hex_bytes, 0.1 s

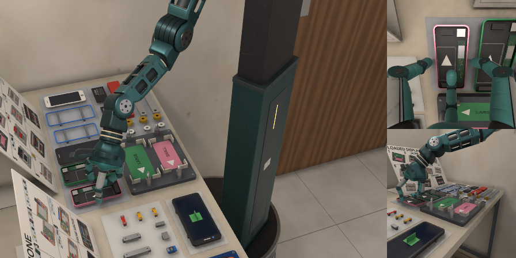R -221 1003 963, -16 99 -6, 13 9 99, 60, tips 0 -52 153, 45 26 152, 9 -5 134. Base. Camera 1030, 2 63 77, 100 -3 0

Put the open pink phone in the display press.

7F680A82B800800800989800800800800800800800800800800800800
